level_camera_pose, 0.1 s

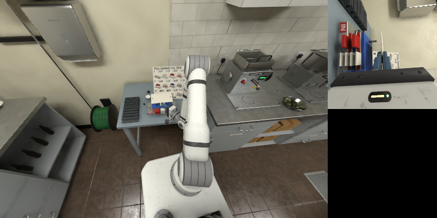R -10 625 560, -66 3 76, -3 -100 1, 3. Base. Camera 1620, 0 77 64, 100 0 0
R497656390434503576497400501003 B500500500

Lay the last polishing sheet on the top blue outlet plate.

R498660390434500575500400499000
